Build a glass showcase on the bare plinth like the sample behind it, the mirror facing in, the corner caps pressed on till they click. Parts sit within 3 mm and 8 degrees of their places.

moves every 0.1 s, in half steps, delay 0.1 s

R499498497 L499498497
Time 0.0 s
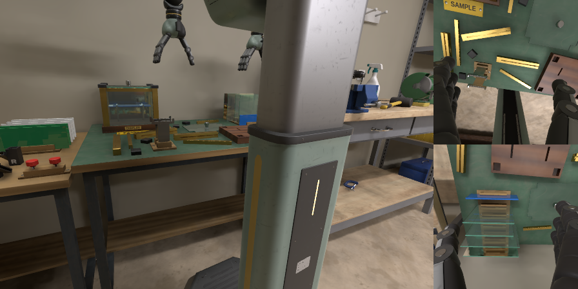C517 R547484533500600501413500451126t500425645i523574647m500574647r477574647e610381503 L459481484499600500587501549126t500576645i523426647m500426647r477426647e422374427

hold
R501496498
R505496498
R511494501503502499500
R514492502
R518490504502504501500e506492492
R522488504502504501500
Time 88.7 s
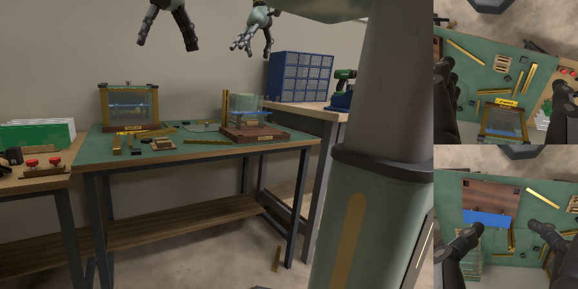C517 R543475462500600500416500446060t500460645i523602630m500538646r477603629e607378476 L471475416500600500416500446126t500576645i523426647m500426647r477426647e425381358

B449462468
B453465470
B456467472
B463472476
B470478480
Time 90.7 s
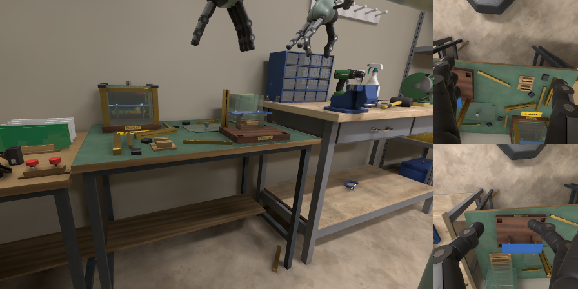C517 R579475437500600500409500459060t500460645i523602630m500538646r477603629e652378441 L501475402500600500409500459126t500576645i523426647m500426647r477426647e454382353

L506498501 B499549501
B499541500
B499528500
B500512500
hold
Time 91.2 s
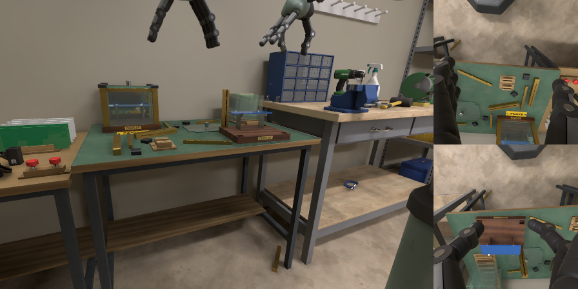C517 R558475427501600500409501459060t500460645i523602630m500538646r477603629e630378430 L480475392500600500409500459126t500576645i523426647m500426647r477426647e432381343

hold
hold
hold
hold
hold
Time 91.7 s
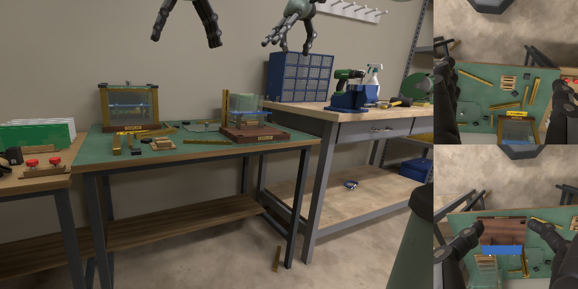C517 R560475428500600500409500459060t500460645i523602630m500538646r477603629e630378430 L482475393499600500409499459126t500576645i523426647m500426647r477426647e432382343

hold
hold
hold
hold
R501500498 L501500498
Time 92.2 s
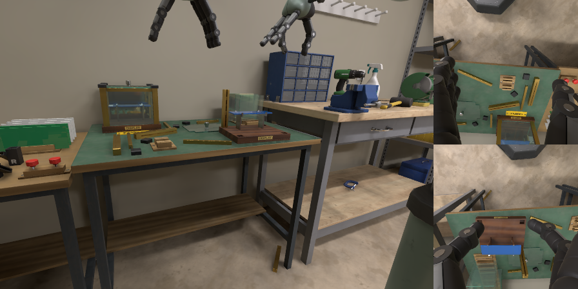C517 R560475428500600500409500459060t500460645i523602630m500538646r477603629e629378430 L482475393500600500409500459126t500576645i523426647m500426647r477426647e432382343

R499506497e497508501 L499506497e501508503
R499512497e497516501 L499514497e499516502
R501518498e497522501 L501520498e499522502
R501526498e497528501 L501524498e501528503
R502532496e497534501 L502530496e502534501
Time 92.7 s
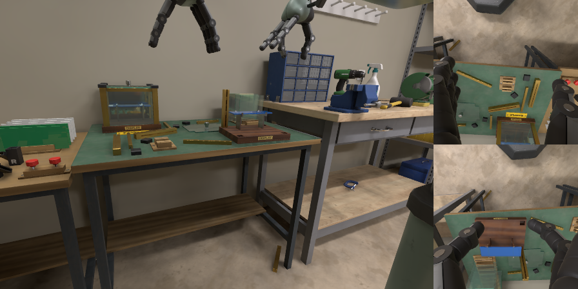C517 R560478428500600500409500459060t500460645i523602630m500538646r477603629e629381430 L482479393500600500409500459126t500576645i523426647m500426647r477426647e432384343

R502536496e497540501 L502536496e501538503
R501540498e498542504 L501542498e500542504
R501548498e496546505 L501548498e499546506
R501546498e496544503 L501546498e500546504
R501542498e497542501 L501540498e501544503
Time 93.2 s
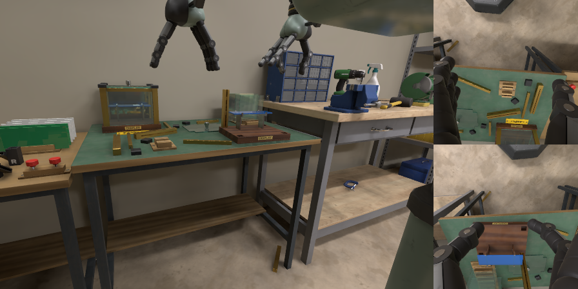C517 R560490428500600500409500459060t500460645i523602630m500538646r477603629e629392431 L482491393500600500409500459126t500576645i523426647m500426647r477426647e431395343

R501540498e497544501 L502540496e501544503
R502540496e499544502 L502540496e501544503
R501536498e499540502 L501538498e501540503
R501536498e497538501 L501536498e501538503
R501538498e497540501 L501538498e501540503
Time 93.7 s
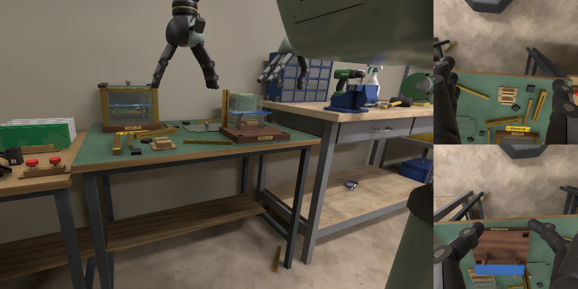C517 R560502428500600500409500459060t500460645i523602630m500538646r477603629e629403431 L482502393500600500409500459126t500576645i523426647m500426647r477426647e431407343

R501538498e497540501 L501538498e501540503
R501536498e497540501 L501536498e501540503
R501534498e498540499 L501534498e502538501
R501540498e497544501 L501540498e501542503
R501540498e497542501 L501540498e501542503
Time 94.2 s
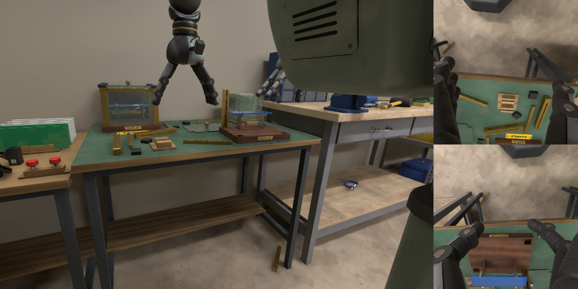C517 R560512428500600500409500459060t500460645i523602630m500538646r477603629e629414431 L482512393500600500409500459126t500576645i523426647m500426647r477426647e431417343

R501538498e497540501 L501538498e501542503
R501536498e497540501 L501536498e501540503
R502538496e499540502 L501538498e501540503
R501538498e497540501 L501538498e501540503
R501538498e497542501 L501538498e501542503
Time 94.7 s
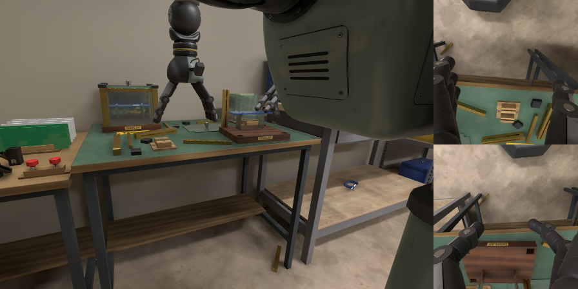C517 R560523428500600500409500459060t500460645i523602630m500538646r477603629e629425431 L482523393500600500409500459126t500576645i523426647m500426647r477426647e431428343

R501540498e497542501 L501540498e501542503
R501542498e497544501 L501540498e501542503
R501538498e497540501 L501538498e502540501
R501536498e498540499 L501538498e500542500
R501540498e499544502 L501540498e501544503
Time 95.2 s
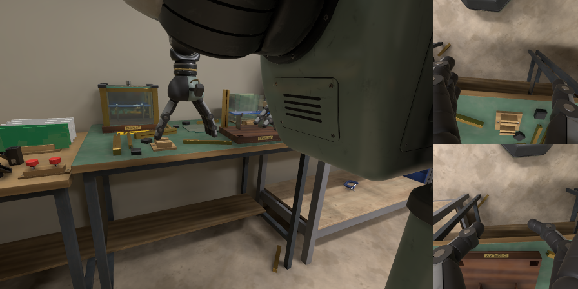C517 R560535428500600500409500459060t500460645i523602630m500538646r477603629e629436431 L482535393500600500409500459126t500576645i523426647m500426647r477426647e431439343

R501542498e498546504 L501542498e501544503
R501540498e497542501 L501540498e501542503
R501538498e497540501 L501538498e501542503
R501538498e497540501 L502536496e501540503
R501536498e497540501 L501536498e501540503
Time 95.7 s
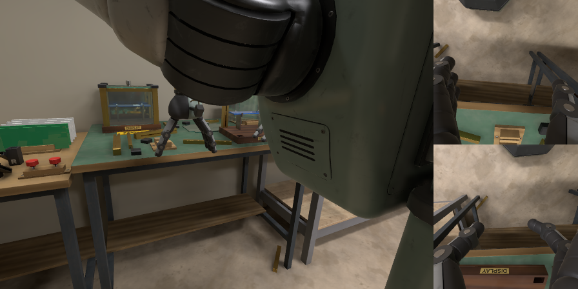C517 R560546428500600500409500459060t500460645i523602630m500538646r477603629e629447431 L482546393500600500409500459126t500576645i523426647m500426647r477426647e431451343

R501538498e497540501 L501540498e501542503
R501538498e497540501 L501540498e501540503
R501538498e497540501 L501536498e502538501
R501538498e497542501 L501538498e502542501
R501538498e498542499 L501538498e499544502
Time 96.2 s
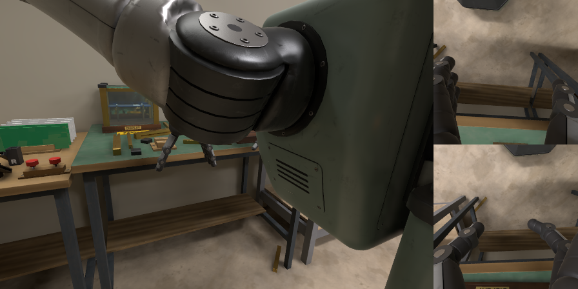C517 R560557428500600500409500459060t500460645i523602630m500538646r477603629e629458431 L482557393500600500409500459126t500576645i523426647m500426647r477426647e431462343

R501540498e497542501 L501540498e501544503
R501538498e499542502 L501538498e501540503
R501540498e497542501 L501538498e501540503
R501538498e497542501 L501538498e502540501
R501534498e498538499 L500534500e502538501
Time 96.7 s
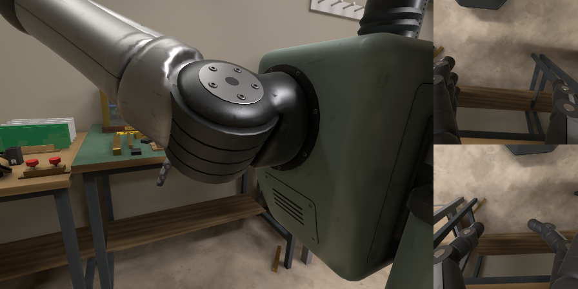C517 R560568428500600500409500459060t500460645i523602630m500538646r477603629e629469431 L482568393500600500409500459126t500576645i523426647m500426647r477426647e431473343

R501528498e501536498 L501528498e501536498
R501522498e501528498 L501522498e501530498
R501516498e498520499 L501516498e502520501
R501510498e497512501 L501510498e501512503
hold
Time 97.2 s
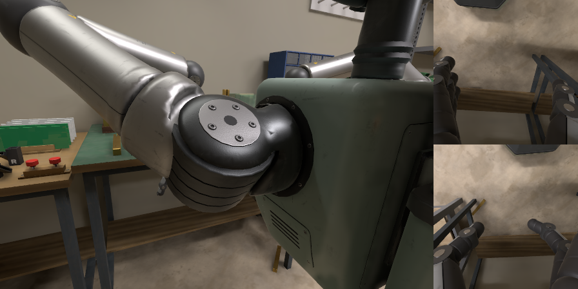C517 R560574428500600500409500459060t500460645i523602630m500538646r477603629e629477430 L482574393500600500409500459126t500576645i523426647m500426647r477426647e432481343

hold
hold
R500502500 L500502500
R500506500e497508501 L500506500e501508503
R501512498e497516501 L501512498e502514501
R501518498e497522501 L501518498e500522500
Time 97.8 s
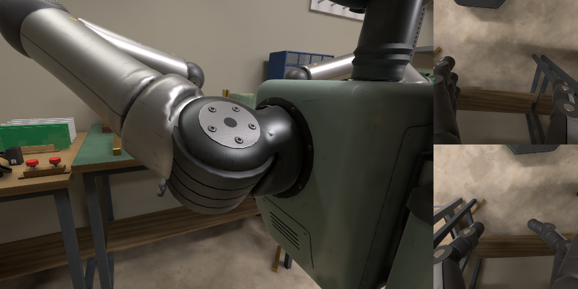C517 R560575428500600500409500459060t500460645i523602630m500538646r477603629e629479430 L482575393500600500409500459126t500576645i523426647m500426647r477426647e432482343

R501526498e497528501 L501526498e499528502
R501532498e497532501 L501532498e499534502
R501538498e497538501 L501538498e501538503
R501542498e496544503 L501542498e501542503
R501548498e497548505 L501546498e500546504
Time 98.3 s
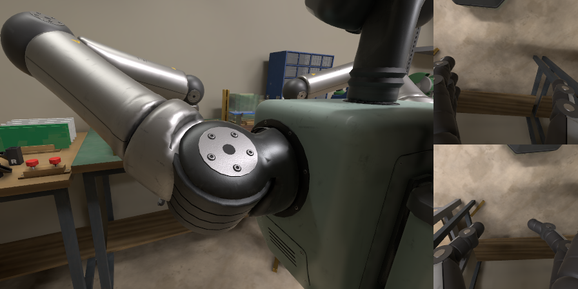C517 R560583428500600500409500459060t500460645i523602630m500538646r477603629e629486430 L482584393500600500409500459126t500576645i523426647m500426647r477426647e432490343

R501546498e496546505 L501546498e498546504
R501542498e497542501 L501542498e499544502
R501540498e497542501 L500540500e501542503
R501538498e499542502 L500538500e501540503
R500538500e499540502 L501538498e501540503
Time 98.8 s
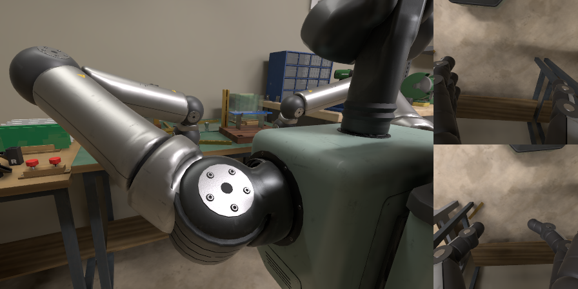C517 R560596428500600500409500459060t500460645i523602630m500538646r477603629e629498431 L482596393500600500409500459126t500576645i523426647m500426647r477426647e431502343

R500536500e498538499 L501536498e500540500
R501538498e498542499 L501538498e500542500
R501540498e499544502 L501540498e499544502
R501538498e499542502 L501540498e501542503
R500540500e497542501 L500540500e501540503
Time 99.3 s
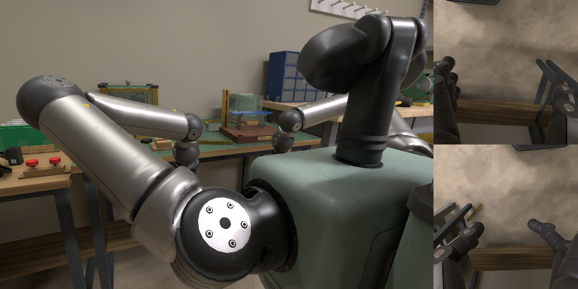C517 R560607428500600500409500459060t500460645i523602630m500538646r477603629e629510431 L482607393500600500409500459126t500576645i523426647m500426647r477426647e431513343

R500540500e497542501 L500540500e501542503
R501538498e497542501 L501538498e500542500
R501538498e497540501 L501538498e499542502
R501538498e497540501 L501538498e501540503
R500536500e498538499 L500536500e502538501
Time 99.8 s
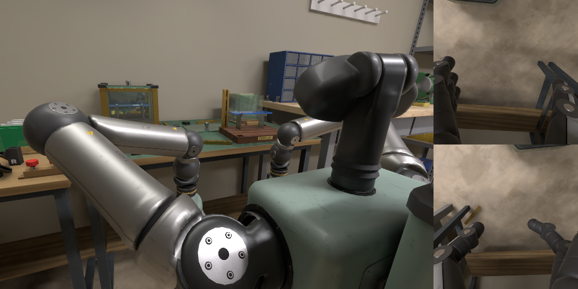C517 R560618428500600500409500459060t500460645i523602630m500538646r477603629e629521431 L482618393500600500409500459126t500576645i523426647m500426647r477426647e431524343

R500540500e497542501 L500540500e502542501
R501540498e499544502 L501540498e499544502
R501540498e499542502 L501540498e499542502
R501538498e499540502 L501538498e502540501
R501538498e498540499 L500538500e502540501
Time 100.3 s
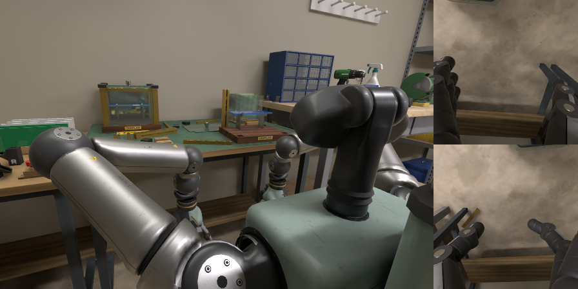C517 R560629428500600500409500459060t500460645i523602630m500538646r477603629e629532431 L482629393500600500409500459126t500576645i523426647m500426647r477426647e431535343

R500540500e497544501 L500540500e502544501
R500542500e499544502 L501542498e499544502
R501540498e499544502 L501540498e499544502
R501540498e499542502 L501540498e499542502
R501538498e497540501 L500538500e501540503
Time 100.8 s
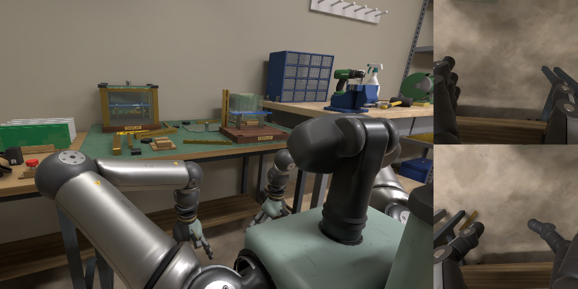C517 R560641428500600500409500459060t500460645i523602630m500538646r477603629e629543431 L482641393500600500409500459126t500576645i523426647m500426647r477426647e431547343

R500540500e497540501 L500540500e501540503
R500536500e498540499 L501536498e500540500
R500538500e499542502 L501538498e500542500
R501538498e499542502 L500538500e499542502
R501538498e499540502 L500538500e501540503
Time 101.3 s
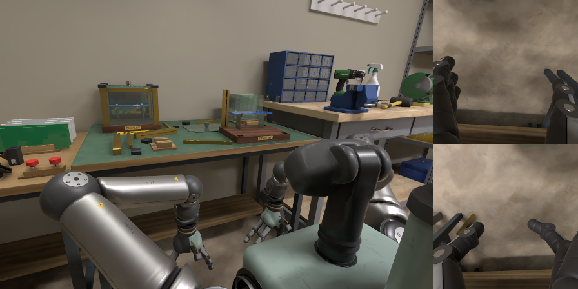C517 R560652428500600500409500459060t500460645i523602630m500538646r477603629e629554431 L482652393500600500409500459126t500576645i523426647m500426647r477426647e431558343

R500534500e498538499 L501534498e502536501
R500540500e497540501 L501540498e502540501
R501538498e497540501 L500538500e499542502
R501538498e499540502 L500538500e499542502
R500536500e500538500 L500536500e500538500
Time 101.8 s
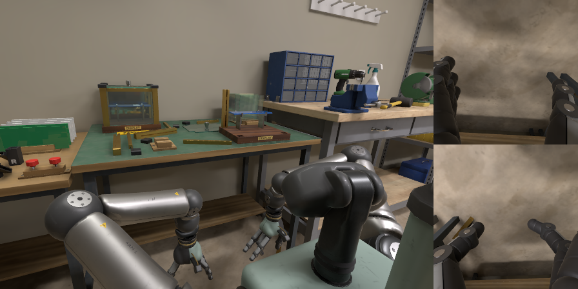C517 R560661428500600500409500459060t500460645i523602630m500538646r477603629e629565431 L482662393500600500409500459126t500576645i523426647m500426647r477426647e431569344

R500536500e500540500 L501536498e502538501
R501534498e500540500 L501534498e500538500
R501530498e501536498 L500530500e501536498
R500524500e500530496 L500524500e501530498
R500516500e499522497 L501516498e501522498
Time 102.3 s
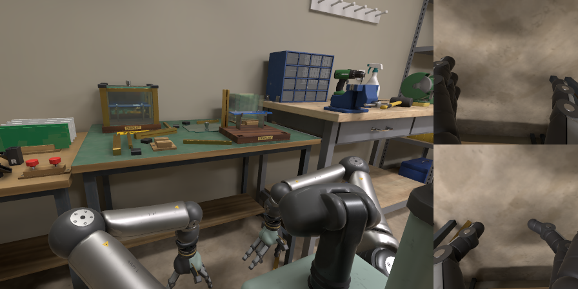C517 R560672428500600500409500459060t500460645i523602630m500538646r477603629e629575430 L482672393500600500409500459126t500576645i523426647m500426647r477426647e431579343

R501510498 L500508500
L500504500
hold
R500500500
hold
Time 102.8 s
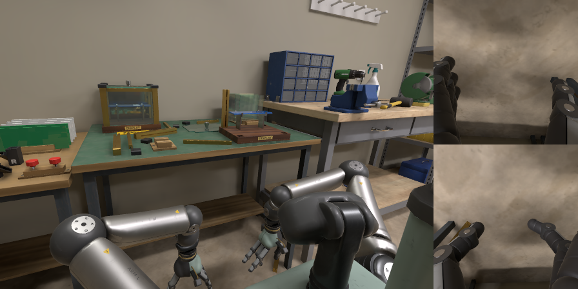C517 R560675428500600500409500459060t500460645i523602630m500538646r477603629e629578430 L482675393500600500409500459126t500576645i523426647m500426647r477426647e432581343

hold
R512518521503508499500t500502500m500498500
R525536545507518499500t500505500m500495500
R534550563509524500500m500491500
R536556573509528500500t500505500m500495500
R539560576509530500500t500505500m500495500
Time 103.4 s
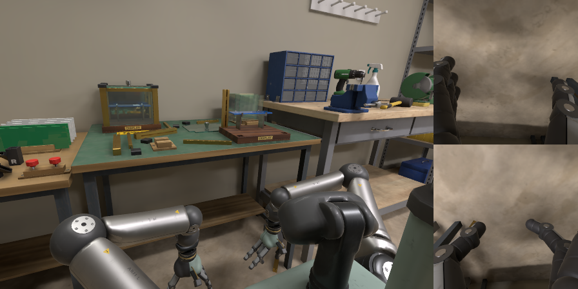C517 R564682436501600504405502470053t500463645i523602630m500534646r477603629e632583432 L482675393500600500409500459126t500576645i523426647m500426647r477426647e432581343

R541558577511528501500t500505500m500496500e514536509
R541558577513528502500t500502500m500497500
R540558574513528502500t500509498i500498501m500487497r500498502
R540560574513528502500t500502500i500500499m500499500r500499500e516556512
R540560579513530502500t500508499i500499500m500490498r500499501e521570512
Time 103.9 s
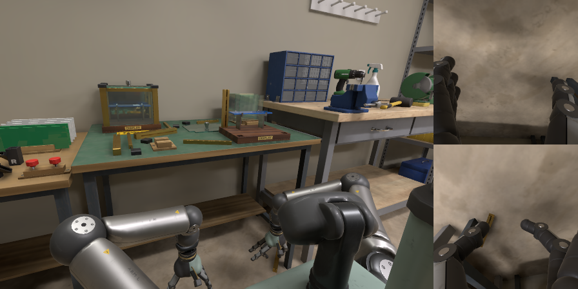C517 R575698458502599512400503498040t500469645i523602630m500526646r477603629e637593435 L482675393500600500409500459126t500576645i523426647m500426647r477426647e432582343

R540560579512530503500t500499500i500502498m500505501r500501499e520570509
R539560576514528504500t500498500i500502498r500503497e517564506
R537560575514528504500i500502498e511562505
R536562573511528505500e502552505
R531566561509522504500r500503497
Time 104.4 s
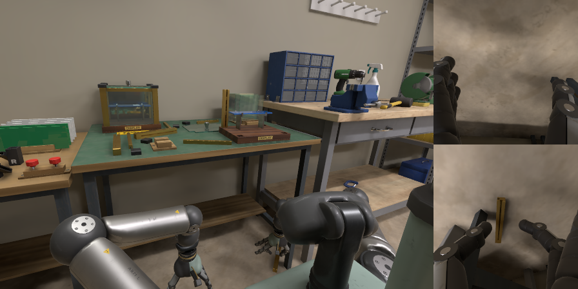C517 R587716480505598521403499526038t500471644i523596634m500526646r477600631e642611437 L482675393500600500409500459126t500576645i523426647m500426647r477426647e432581343

R520570543509516504500
R511570523
R501560507i500505496
R497536501
Ri500504497
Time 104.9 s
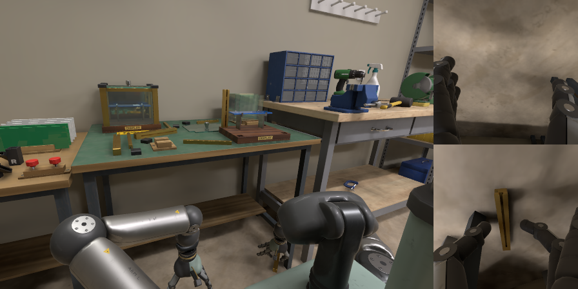C517 R592734490505597525408495538039t500470644i523596635m500527646r477600631e639622439 L482675393500600500409500459126t500576645i523426647m500426647r477426647e432581343

Ri500504496
Ri500504497
hold
hold
hold
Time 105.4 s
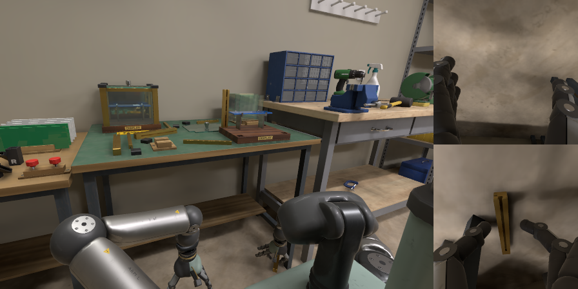C517 R592736490505597526408495538039t500470644i523602630m500527646r477600631e638623439 L482675393500600500409500459126t500576645i523426647m500426647r477426647e432581343

R497496501
hold
hold
hold
R505518498501502498500
R509538495e488518503
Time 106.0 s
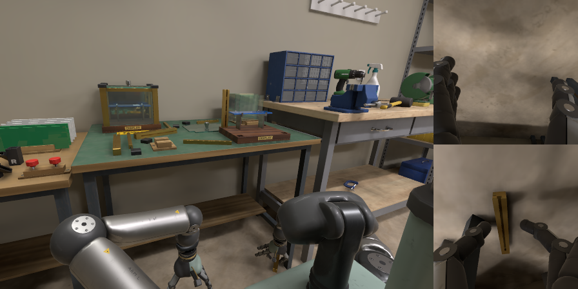C517 R591736491505596526408495538039t500470644i523602629m500527646r477600631e638623439 L482675393500600500409500459126t500576645i523426647m500426647r477426647e432581343

R508548493e488522503
R504542495
R502540496
R500534500e500536496
R501520498
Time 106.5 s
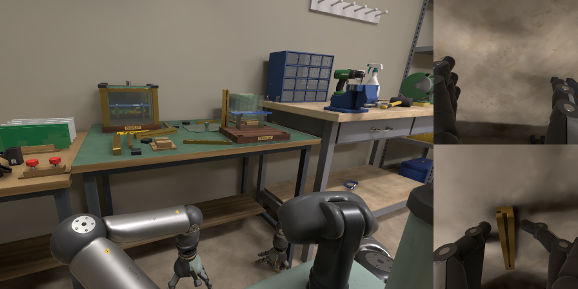C517 R593747490506596526408496539039t500470644i523602629m500527646r477600631e635629439 L482675393500600500409500459126t500576645i523426647m500426647r477426647e432581343

hold
R499496502
hold
Rt500501500m500499500r500503498
R501500498t500504500m500496500
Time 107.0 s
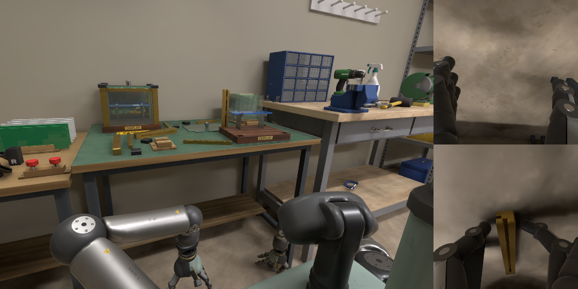C517 R593750490506596526408495539039t500470644i523602629m500527646r477600631e636632439 L482675393500600500409500459126t500576645i523426647m500426647r477426647e432582343

hold
R500500500t500504501m500496501
Rt500504501m500496501
Rt500504500m500496500
Rt500505500m500494500
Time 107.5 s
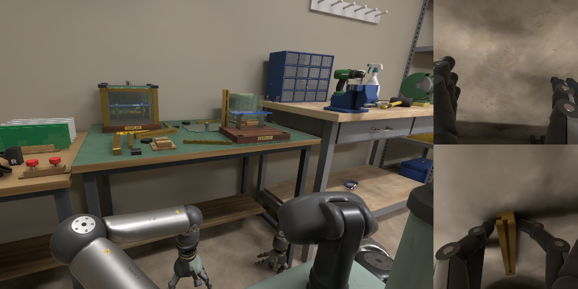C517 R593750490506596526408496539030t500475645i523602629m500522647r477602629e636632439 L482675393500600500409500459126t500576645i523426647m500426647r477426647e432582343

Rt500505500m500494500
Rt500505500m500495500
Rt500502500m500498500
R499494497t500503499i500499501m500494498r500499501
R497470492t500506498i500495504m500489496r500495504
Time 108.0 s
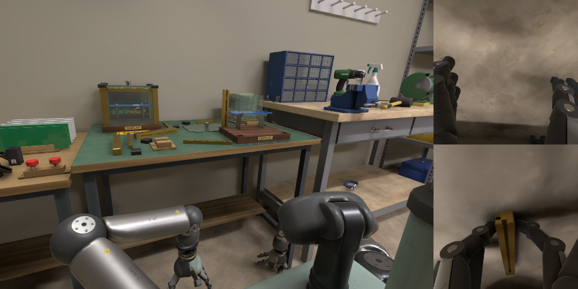C517 R593750490506596526408496539021t500479645i523602629m500518647r477603629e636632439 L482675393500600500409500459126t500576645i523426647m500426647r477426647e432582343

R494440488t500508497i500494505m500486494r500494505
R492420485497502501500t500508497i500494505r500494505
R490418480493502501500t500509497i500494505m500486495r500494505e517458497
R490416475488500503500i500494505r500494505e512458497
R489416472483500503500i500493505r500493505e512460497
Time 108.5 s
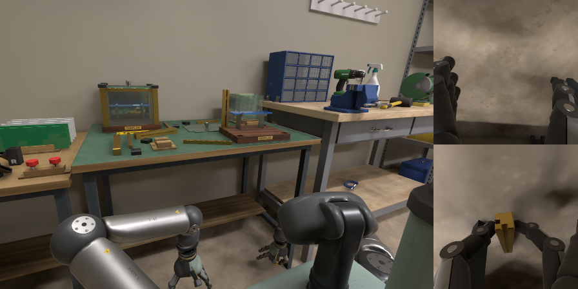C517 R591733485505597523408496539019t500480645i523595636m500516646r477595635e641625438 L482675393500600500409500459126t500576645i523426647m500426647r477426647e432582343

R486418469478502505500i500493504m500487495r500493504e504464497
R483422465476502504500e496466500
R481424460479500503500i500495503r500494503e498470499
R480424457483500503500i500493504r500493504e496460498
R482426458488500501500e500450496
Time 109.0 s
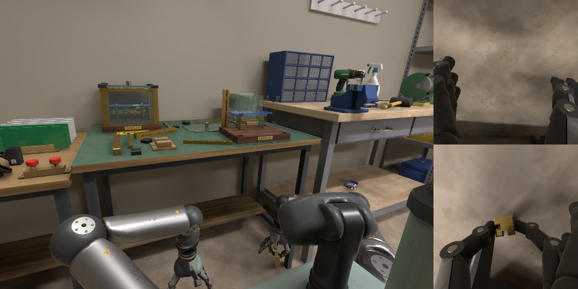C517 R587711475501600504408499540019t500480645i523586641m500516646r477586641e643615437 L482675393500600500409500459126t500576645i523426647m500426647r477426647e432582343

R481426460496498500500i500496502r500494503e497442492
R481432456498490499500e502450490
R481444451500480500500i500498501e498454490
R477458447500470500500e495456491
R476466444500462500500e492468494
